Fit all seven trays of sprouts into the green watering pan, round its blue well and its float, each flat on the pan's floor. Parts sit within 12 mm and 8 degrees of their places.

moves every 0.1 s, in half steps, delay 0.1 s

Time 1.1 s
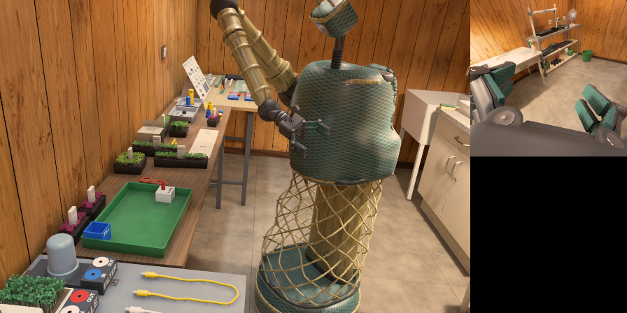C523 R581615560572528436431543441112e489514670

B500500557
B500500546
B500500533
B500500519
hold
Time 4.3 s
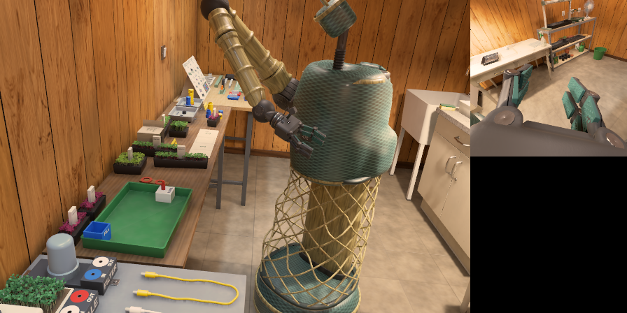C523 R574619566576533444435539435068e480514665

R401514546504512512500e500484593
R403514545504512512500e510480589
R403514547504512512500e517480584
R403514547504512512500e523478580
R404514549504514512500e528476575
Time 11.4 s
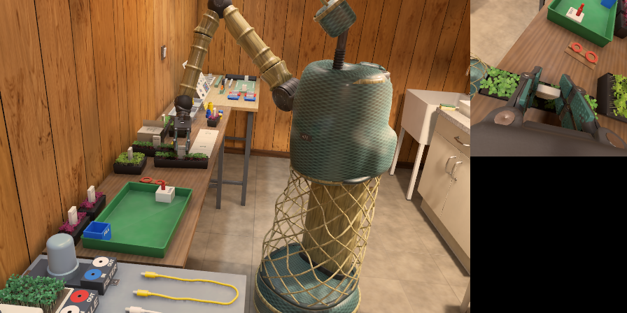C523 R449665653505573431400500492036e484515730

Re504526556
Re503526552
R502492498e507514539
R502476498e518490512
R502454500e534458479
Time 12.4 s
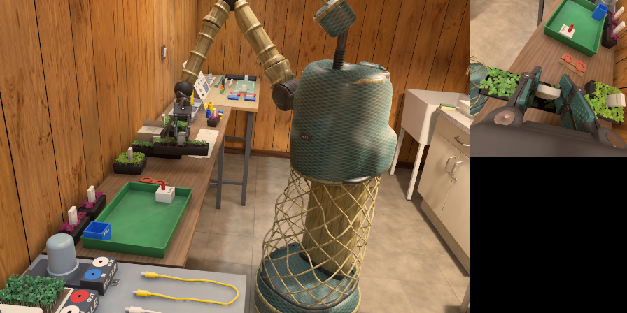C523 R449646653505572431400499492035e499503732

R479430434500522500500e550452423
R477456416500530500500e524476450
R474480411498536500500e499496478
R472494413498538500500e480512501
R476498425500534500500
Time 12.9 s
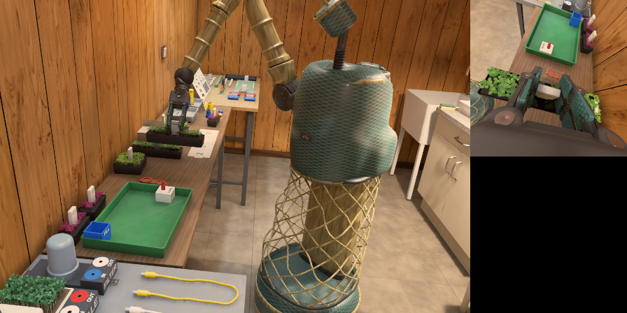C523 R444630635490573432401500514035e509492714

R485498450500524500500
R494498469498516500500
R495498476498512500500
R495502476500510498500e462542560
R497504474502510498500e447570586
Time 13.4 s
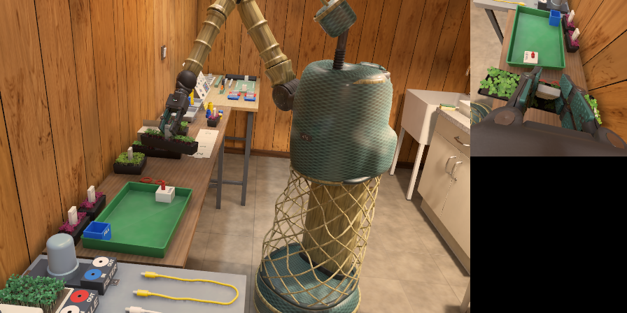C523 R439630621475572435407500536035e502498721

R494500469500514500500e431594602
R489496463498520500500e423606585
R481494452498526502500e422598549
R482496442500528500500e432574503
R483498434498532500500e440546462
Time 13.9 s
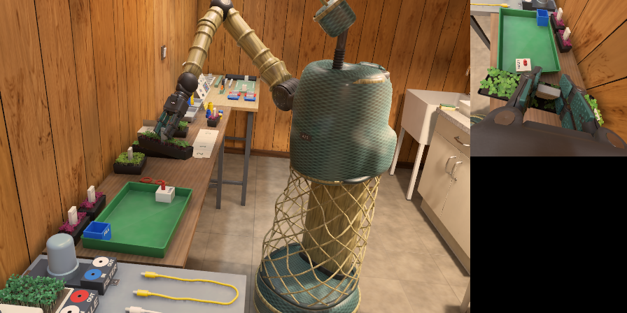C523 R436631611464573441414499551035e484520740

R483496432498536500500e455510421
R480496430500536500500e470484395
R480498428500536500500e480478382
R480500428500536502500
R480498430500536502500
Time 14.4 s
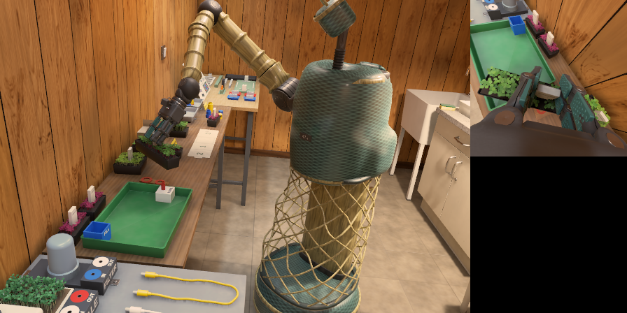C523 R430630593447573456436500577035e473523719

R480498428500536500500
R480498426500536500500
R480498426500536502500
R479498422500536502500
R479498420500536500500
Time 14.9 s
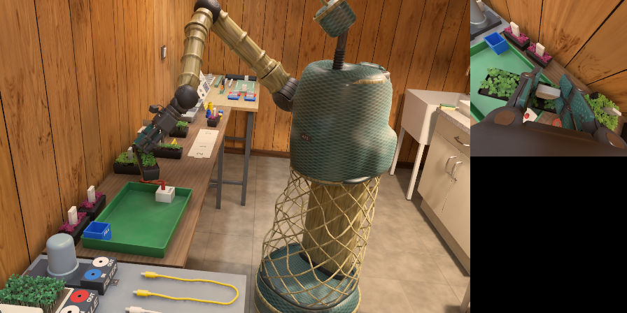C523 R424630573435572477466500594035e472519684

R477500416500536500500
R474502411500536502500
R476514414500534502500
R482536428500528502500
R487548449498520502500
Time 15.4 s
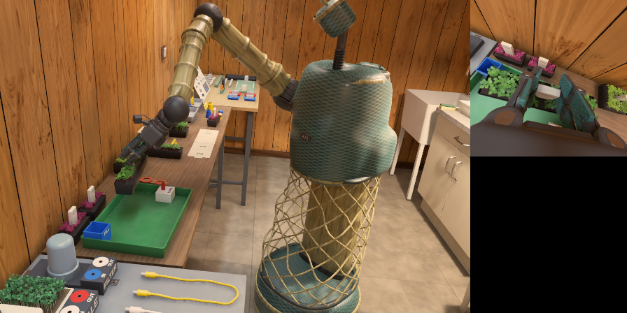C523 R417632549431573501501499600035e475526650

R492550473
R497542490
R500530498500498500500
R502518500
R502510500
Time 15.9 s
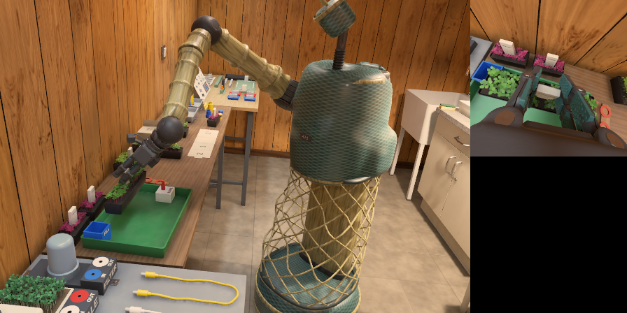C523 R415645542431572507510500600035e474536636

R500504502
hold
hold
R502496500
hold
hold
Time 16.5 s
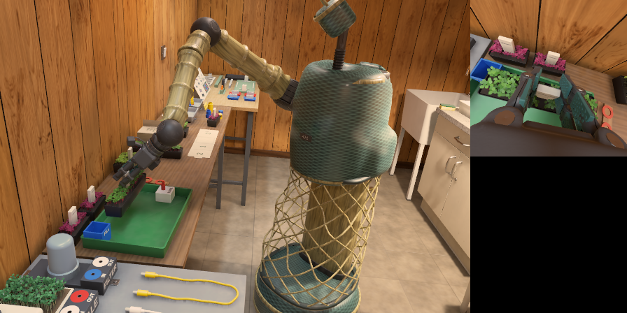C523 R415646542431572507509500600035e474537636

hold
R502496500
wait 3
R488502500
R474506500
R472508500498502500500
R476508499
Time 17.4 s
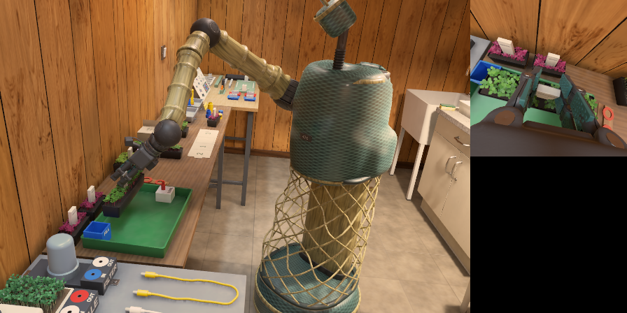C523 R412647542431572507510500600035e473538636

R486514500
R494520499500500502500
R498526498
R500528498
R500530500
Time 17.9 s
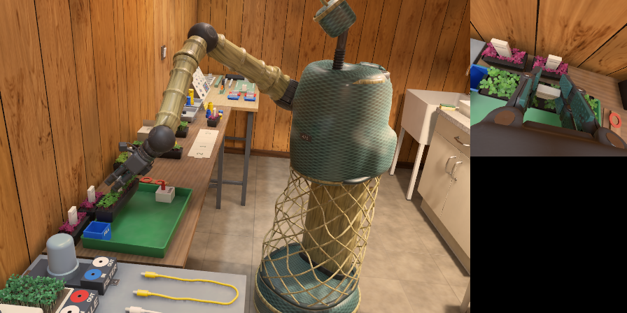C523 R408652541431572507511501599035e471542634

R498532498
R495530495
R493528493
R495520495
R498512498
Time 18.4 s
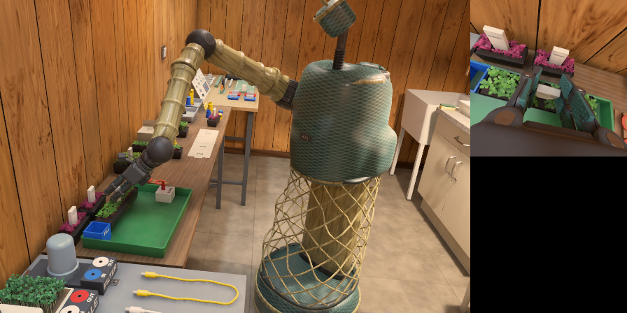C523 R407662540431572507511500599035e470548631

R502504500
hold
R502498500
hold
R502500500500500500518
hold
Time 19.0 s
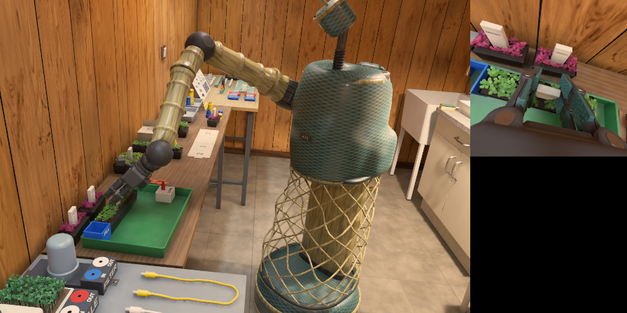C523 R406664540431572507511501599035e469550630

hold
hold
R500500502
hold
R500498500
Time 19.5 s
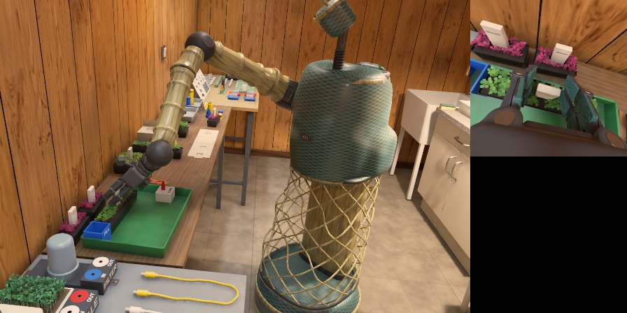C523 R406664540431572507511501599054e469550630

hold
hold
R506482499
R510460499500500500514
R516436498e516458514
R514422500500498502500e521450519
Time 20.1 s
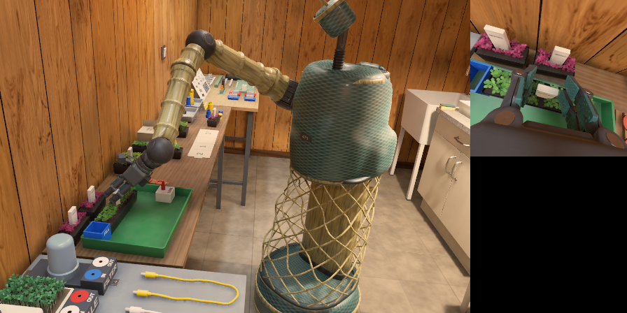C523 R407660540431572507510501599054e470547631

R497420508501494504500
R472434516501492506500
R448474521501492506500
R438518520501494506500
R444538516501496506500
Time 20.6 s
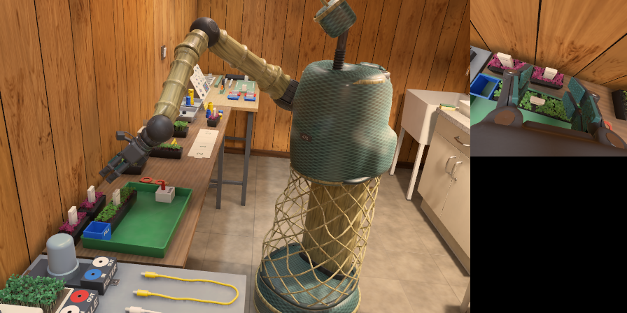C523 R403643543428569503505501600068e472538638

R459536510501496504500
R476526505
R484518504
R490512501500500502500
R496508501
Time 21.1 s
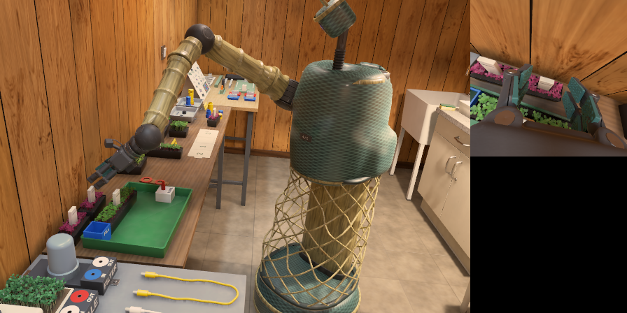C523 R393651545426567502502500600068e468544639

R500502500
hold
hold
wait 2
R486514498500500500488
R471532498
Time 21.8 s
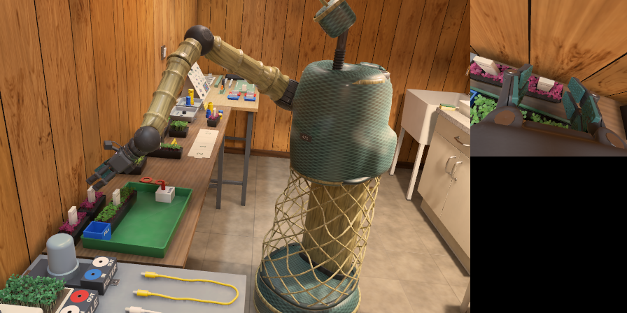C523 R392652546425566502502500600068e468545638

R468546500500502500500
R474546502
R482534500
R488524500
R492512499
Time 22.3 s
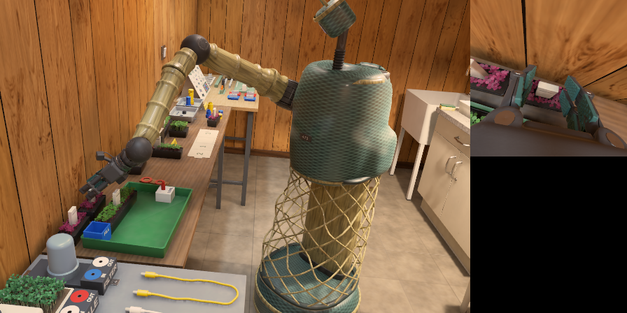C523 R385663546425567503503500600056e464554635

R498504500
hold
R502498500500500500473
hold
hold
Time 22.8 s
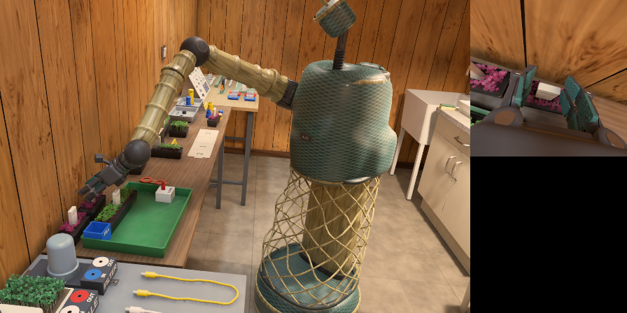C523 R384664546425567502503500600051e464555635

hold
hold
hold
R500482500500500500490
R500462500
R502438500
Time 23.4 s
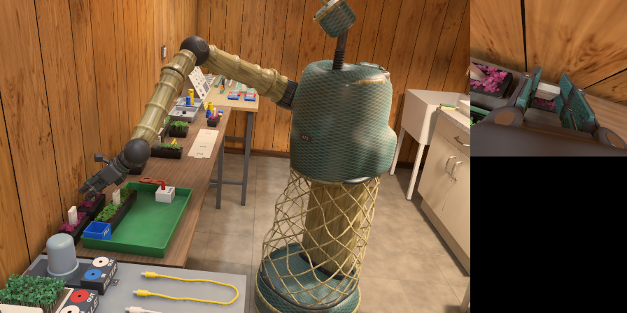C523 R383662545425566502503500600035e464555635

R504422499
R504406501e515448524
R507400507500498500500e518442530
R516410514500490500500
R525430523500480500500
